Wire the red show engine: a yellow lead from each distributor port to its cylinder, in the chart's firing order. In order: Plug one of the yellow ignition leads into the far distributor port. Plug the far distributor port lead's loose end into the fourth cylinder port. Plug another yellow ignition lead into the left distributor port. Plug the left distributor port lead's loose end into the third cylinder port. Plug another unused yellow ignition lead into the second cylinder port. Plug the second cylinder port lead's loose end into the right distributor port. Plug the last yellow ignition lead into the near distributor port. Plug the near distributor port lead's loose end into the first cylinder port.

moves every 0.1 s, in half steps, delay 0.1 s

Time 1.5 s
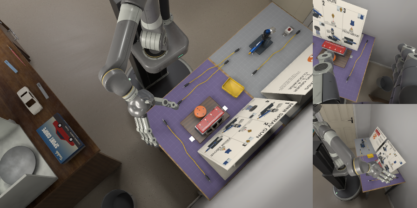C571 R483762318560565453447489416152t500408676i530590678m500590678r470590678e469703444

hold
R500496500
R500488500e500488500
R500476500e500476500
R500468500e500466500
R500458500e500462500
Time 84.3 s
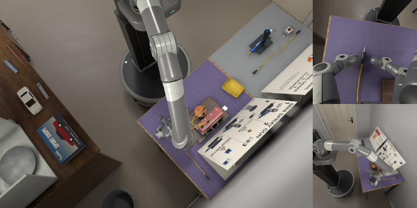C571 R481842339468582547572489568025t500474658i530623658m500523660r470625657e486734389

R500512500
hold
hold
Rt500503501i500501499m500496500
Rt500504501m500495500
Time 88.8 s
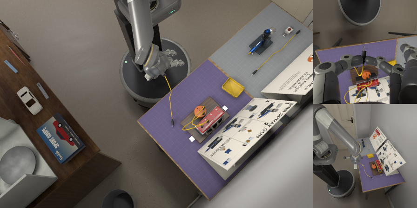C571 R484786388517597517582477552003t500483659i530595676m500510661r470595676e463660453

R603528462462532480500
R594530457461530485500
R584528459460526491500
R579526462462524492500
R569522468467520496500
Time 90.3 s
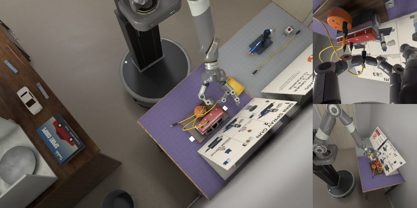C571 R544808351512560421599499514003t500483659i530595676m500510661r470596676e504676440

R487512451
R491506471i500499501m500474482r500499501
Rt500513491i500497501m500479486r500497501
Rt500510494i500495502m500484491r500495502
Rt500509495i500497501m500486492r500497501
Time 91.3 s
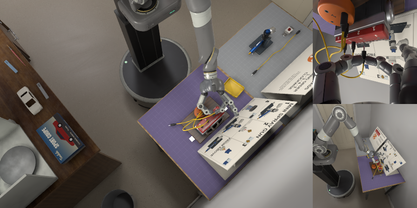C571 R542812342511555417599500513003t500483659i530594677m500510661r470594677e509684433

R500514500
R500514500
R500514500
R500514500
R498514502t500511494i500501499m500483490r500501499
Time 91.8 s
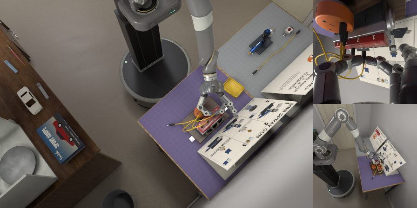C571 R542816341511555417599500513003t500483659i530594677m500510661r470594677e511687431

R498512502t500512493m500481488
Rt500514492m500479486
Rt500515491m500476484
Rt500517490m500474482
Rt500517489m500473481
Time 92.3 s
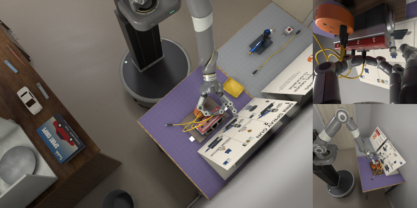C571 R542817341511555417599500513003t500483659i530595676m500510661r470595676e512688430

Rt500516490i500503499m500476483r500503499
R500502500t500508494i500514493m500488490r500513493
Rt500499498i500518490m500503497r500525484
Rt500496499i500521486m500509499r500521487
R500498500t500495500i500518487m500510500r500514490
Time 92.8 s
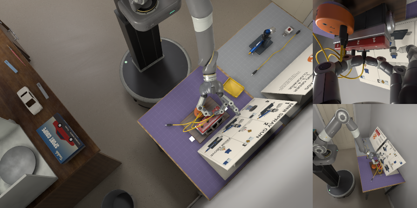C571 R541817341511555417599500513005t500483658i530609668m500511659r470612666e512688430

R501494496500500500500t500495500m500507501r500508494
R501492492i500506495m500502500r500505496
R500494488
R500496490t500501500r500501499
R501498494
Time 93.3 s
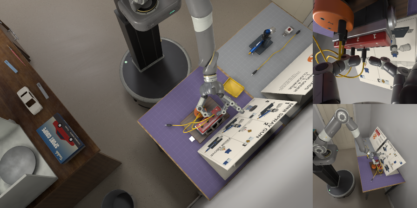C571 R542816339511555417599500513018t500478657i530624657m500519660r470624657e511688430

hold
hold
hold
Rt500505500m500495500
hold
Rm500495500
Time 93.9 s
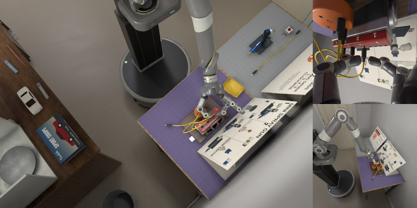C571 R542815339511555417599500513012t500481658i530624657m500517660r470624657e511688430

Rt500503500m500495500
Rt500503500m500495500
Rt500498500m500495500
Rt500501499m500497498
Rt500506496i500495504m500491494r500494505
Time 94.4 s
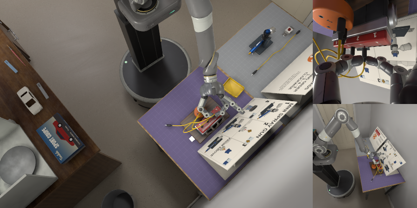C571 R542815339511555417599500513004t500483658i530624657m500511661r470624657e511688430

Rt500511494i500493506m500486490r500493506
Rt500512494i500492506m500483489r500492506
Ri500492506m500483490r500492506
Ri500492506r500492506
R500502500i500492505m500483490r500492505
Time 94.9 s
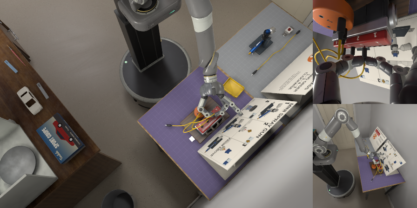C571 R542815339511555417599500513000t500486657i530615664m500509659r470614665e511688430

Rt500511494i500492505r500492505
R500504500t500512494i500492505m500481489r500492505
R500508500t500513493i500492504m500479487r500492505
R500512500t500514492i500492504m500477485r500492505
R500516502i500493504r500493503
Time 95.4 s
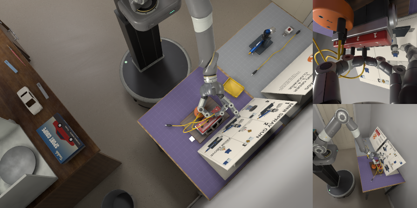C571 R542816339511555417599500513000t500486657i530602672m500509659r470602673e511688430

R500520502
R500524502i500496503r500497501
R500520500
hold
R500514502
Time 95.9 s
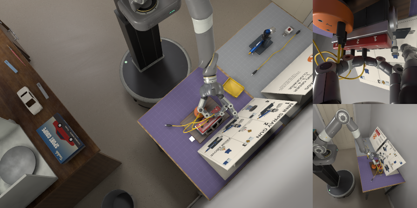C571 R542817339511554417599500513000t500486657i530596676m500509659r470596676e512689429

R500508502
R500504502
hold
hold
Rt500512493i500503498m500480487r500502499
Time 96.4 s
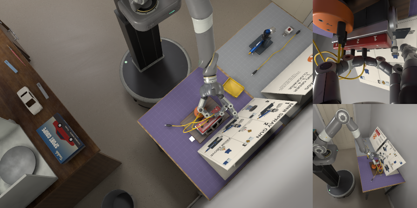C571 R542817339511555417599500513000t500486657i530595677m500509659r470596676e512689430

Rt500503497i500514492m500493494r500513493
Rt500492501i500522486m500509500r500521488
Rt500489501i500520487m500514501r500518489
Rt500488502i500517487m500516502r500516489
Rt500490501i500510492m500509501r500511491
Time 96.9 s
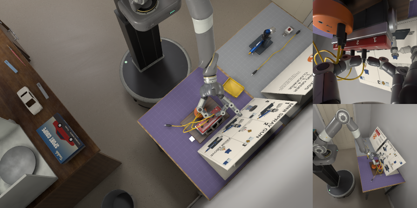C571 R542818339511555417599500513016t500479657i530617663m500518659r470615665e512689430

Rt500493501m500503501
Rt500495500
Rm500499500
Rt500499501
Rt500500501
Rt500502501
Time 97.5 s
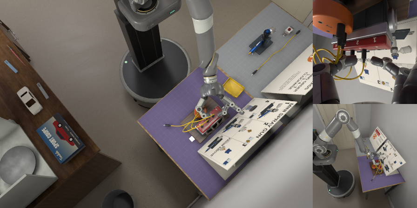C571 R542818339511555417599500513030t500470658i530624657m500524660r470625657e512689430

R499494508
R496482523t500503500
R495466541502494502500
R491452554507484505500t500502499e454442537
R487438553512474512500e427426545
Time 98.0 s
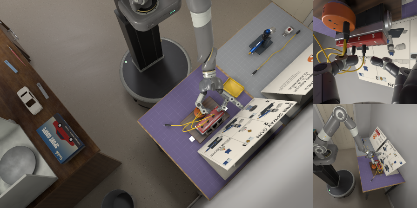C571 R541812346514556419599501517027t500473659i530624657m500524660r470625657e510684433

R479430544517462517500
R476428535520454521500
R473440519518458519500
R472456501515468518500
R472464491515472518500
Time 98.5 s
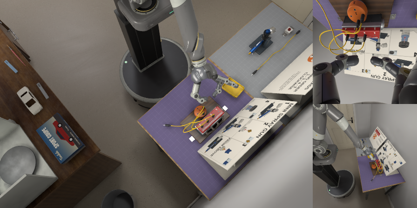C571 R535795356529571435585512551026t500474658i530624657m500523660r470625657e487666447

R474464488515472516500
R470468491513476514500
R466478492511480514500
R468484493511480514500
R470486493511480514500
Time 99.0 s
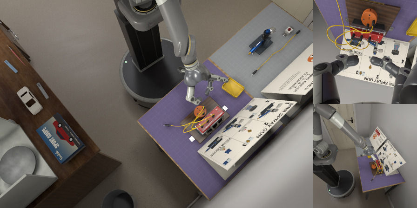C571 R527788354530582451568517571026t500474658i530624657m500523660r470625657e472662449

R466488492511480516500
R454504492514474522500e473508474
R443526490519466529500
R442546482522468535500
R451560478523472537500
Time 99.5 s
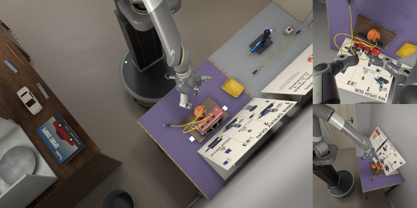C571 R514790352521593470543519588026t500474658i530624657m500523660r470625657e464663443

R462568478523476537500
R461572476525480536500
R459578473524486534500
R458584471524490534500
R456592467524494532500
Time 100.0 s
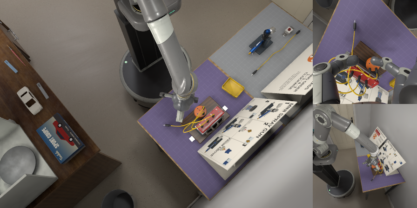C571 R503807347496600492521509597026t500474658i530624657m500523660r470625657e471677421

R451596466523498528500
R452586468515500518500
R458570471506502509500
R466550480
R477536486498500500500
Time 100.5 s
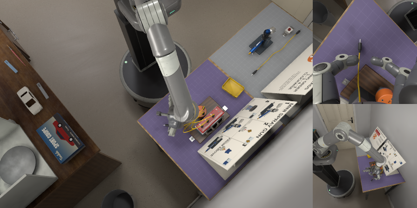C571 R489832337475596510518495598026t500474658i530624657m500523660r470625657e478700401

R488520490
hold
hold
hold
R494506501500502500500
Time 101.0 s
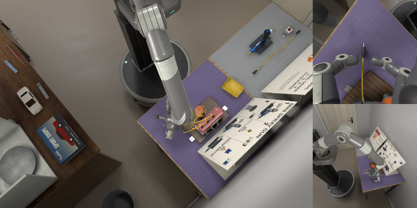C571 R486836336475596509518496598026t500474658i530624657m500523660r470625657e477704399

R488514502500506498500
R490518502
R496518501
R500520500
R500522500
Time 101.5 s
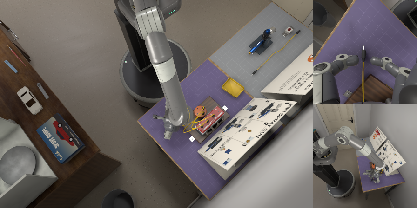C571 R485840336476597509521496598026t500474658i530624657m500523660r470625657e476705398

R500516500
R500510500
hold
hold
hold
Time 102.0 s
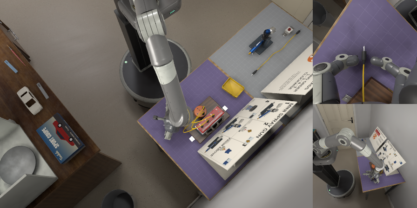C571 R485843336476597509520496598026t500474658i530624657m500523660r470625657e476708396

Rt500504500m500495500
hold
Rt500504500m500495500
Rt500504500m500495500
Rm500495500
Rt500504500m500495500
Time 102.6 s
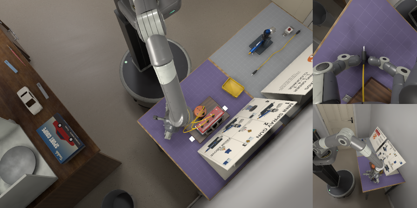C571 R485843336476597509520496598015t500479658i530624657m500517660r470625657e476708396

Rt500504500m500495500
Rt500504500m500495500
Rt500504500m500495500
Rt500505499m500495500
Rt500502498i500500501m500496498r500499501
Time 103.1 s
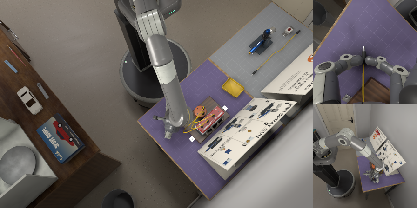C571 R485843336476597509520496598005t500483659i530624657m500511660r470625657e476708396

Rt500507495i500495504m500488492r500495504
Rt500508494i500493506m500486490r500493506
Rt500507495i500489509m500489492r500493506
R500498500i500493505r500492506
R500494500i500495503m500489493r500492506
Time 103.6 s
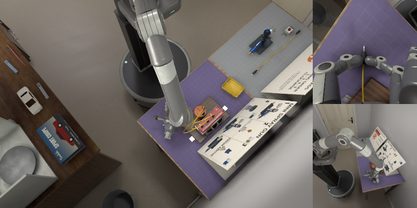C571 R485843336476597509520496598004t500483658i530613667m500510660r470618663e476708396

R500488500i500498501r500492506
R500482502i500501499r500492505
R500474500r500492505
R500468500
R500474500r500494503
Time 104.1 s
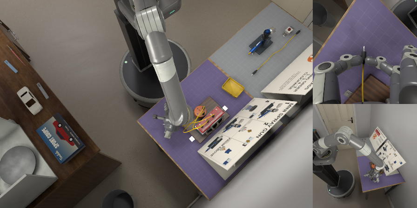C571 R485838336476597509520496598004t500483658i530603673m500510660r470605671e476705398

R500488500
Ri500505497r500496502
Rr500495502
hold
R503490506
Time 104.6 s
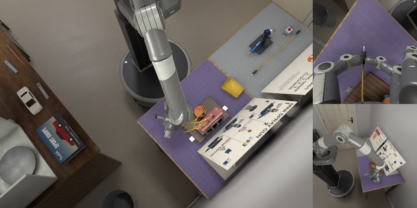C571 R485836336476597509520496598004t500483658i530607671m500510660r470598675e476703399

R508474513r500498501
R512460522490498500500
R513452528471494499500
R513452530459490495500
R513456528456486490500t500508495m500486491
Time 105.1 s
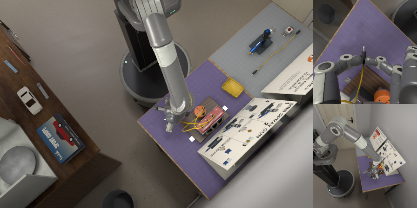C571 R487827341477597494517510598004t500483658i530608670m500510660r470595676e477692407

R512464524457484487500m500487492
R512470520463484486500t500509494m500485490
R513472518469484485500t500511493m500482488
R517474517474484480500t500508495i500499501m500486491r500498501
R522476519479482473500m500488492
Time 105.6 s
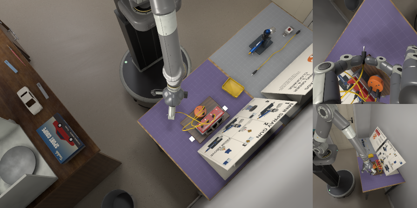C571 R491817346495590458507543590004t500483658i530608670m500510660r470595676e482674428

R523476516485480470500t500507495r500499500
R524478510490482467500t500509495i500501499m500485491e477488510
R525484506497484462500t500510494m500483489r500501499e455494488
R533488502505484457500t500512493i500499500m500481487e444502469
R536494500514488451500t500514491i500497502m500479485e441514453
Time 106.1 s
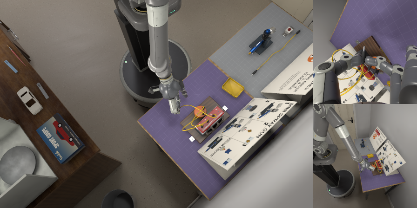C571 R499811350530582451509548587004t500483658i530607671m500510660r470594676e482670435

R536500498521492446500t500515490i500495503m500477483e445530441
R537504493526496441500
R543510492532500438500t500517490i500498501m500475483
R547516490534504441500i500499500
R548520485530506450500
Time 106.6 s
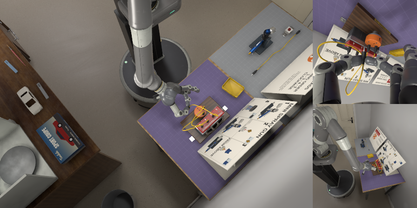C571 R512812350571564471524517596003t500483659i530602674m500510660r470594676e468678419

R544520484518504466500i500498501
R538520485507502484500i500496502
R527514489
R513506496t500515491m500476484
Ri500498501m500478486r500499501
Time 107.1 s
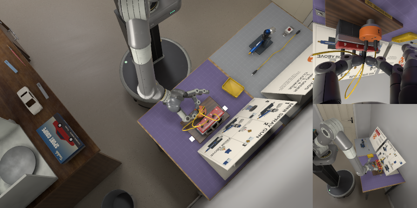C571 R522816348582553476528499596003t500483659i530598675m500510661r470594676e464691406

Rt500511493i500496501m500483490r500497502
Rt500509494i500497501m500486492
Ri500497501r500499500
R500502498t500509495r500501499
R500514500497500496500
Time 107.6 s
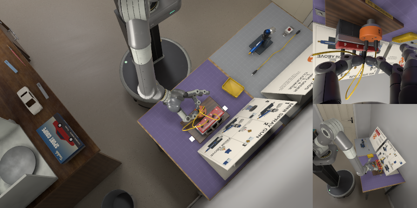C571 R522816347582552476529499596003t500483659i530594677m500510661r470592678e464691406

R500524502497498494500
R498522500497498496500
R498516500i500501500r500501500
R500514502
R502514500
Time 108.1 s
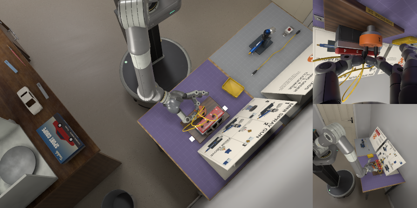C571 R522821348583550476528500596003t500483659i530594677m500510661r470594677e463695403

R500514498
R500514500t500510494m500485491r500501500
R500512502t500512493m500482489
Rt500513492m500480487
Rt500515491m500478486
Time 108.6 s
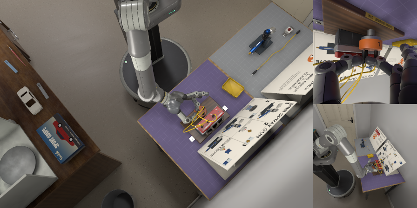C571 R522824347583550476528501596003t500483659i530595677m500510661r470595676e463698401

Rt500516490m500476484
Ri500500499m500475483
R500504500t500512492i500508496m500482488r500507496
R500502500t500503497i500520488m500497495r500520488
Rt500496499i500527482m500507499r500521487
R502500500t500495499i500522485m500509499r500519487
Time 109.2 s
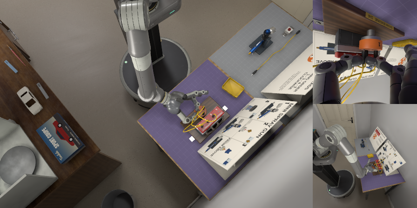C571 R522824347583550476528500596004t500484658i530607670m500511660r470608670e463698401

R504494499m500509501r500513490
R506488499m500504501
R510490498t500499500
R511494496
R508496497r500501499
